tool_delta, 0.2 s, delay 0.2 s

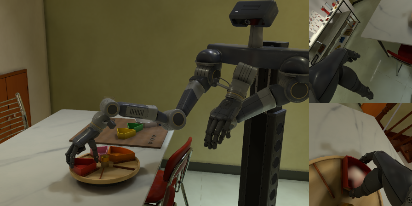R -272 549 1211, -1 100 -1, -89 -1 -45, 83, tips 15 -2 125, 24 97 126, 7 97 126, -11 43 55, -22 42 51. L 215 384 1033, 0 100 0, 71 0 71, 96, tips 15 12 123, 21 -106 124, 4 -106 125, -12 -107 122, -28 -104 102. Base. Camera 627, 0 25 97, 100 -1 0

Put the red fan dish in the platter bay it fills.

R475497500500499533485t500514501i498493501m500493500r500500500l500500500 L500500500 B500500500
